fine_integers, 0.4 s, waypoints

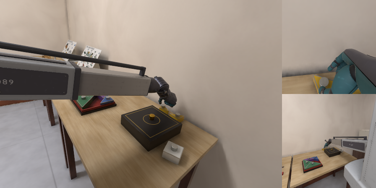R 909 184 77, 14 54 -83, 97 -26 0, 24, tips 15 18 121, 15 77 123, 7 36 87, -8 31 78, -18 32 70. Base. Camera 376 -388 448, 48 78 -40, 87 -48 11
90914,18415,7720,-21470,-16494,-6462,2355,1464,1795,12147,1502,7721,12254,657,3577,8697,-832,3132,7784,-1831,3234,6994,0,0,0

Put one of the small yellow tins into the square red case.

90992,18976,5623,-21471,-16500,-6478,2233,1464,1795,12247,1502,7621,12254,646,3553,8645,-831,3118,7752,-1799,3257,7038,17,0,0
